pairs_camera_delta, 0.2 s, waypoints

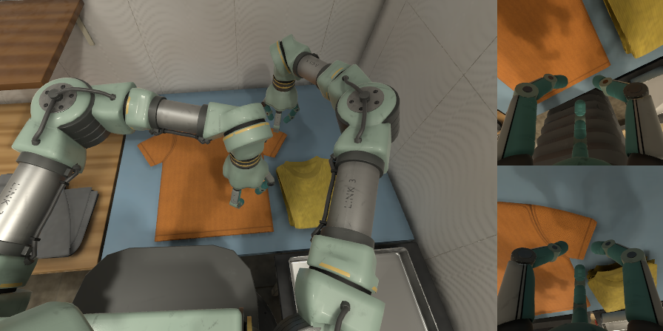R 94 -139 823, 1 52 85, 74 57 -35, 38, tips 0 -28 146, 23 13 146, -23 13 146. L -6 61 631, 0 52 85, 100 -5 3, 42, tips 0 29 147, 25 -14 146, -25 -14 146. Base. Camera 729, 0 -52 -86

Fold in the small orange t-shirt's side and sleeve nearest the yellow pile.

R: position x=+1 y=+3 z=+11 rotation rx=+0.1 ry=+0.1 rz=+0.0 grip=+4 thumb thumb_x=+0 thumb_y=-1 thumb_z=+0 index index_x=+2 index_y=+1 index_z=+1 middle middle_x=-2 middle_y=+1 middle_z=+1 | L: position x=+13 y=+20 z=+16 rotation rx=+0.1 ry=+0.1 rz=-0.6 grip=+1 thumb thumb_x=+0 thumb_y=+0 thumb_z=+0 index index_x=+1 index_y=+0 index_z=+0 middle middle_x=-1 middle_y=+0 middle_z=+0 | base forward=+0 left=+0 turn_left=+0.0
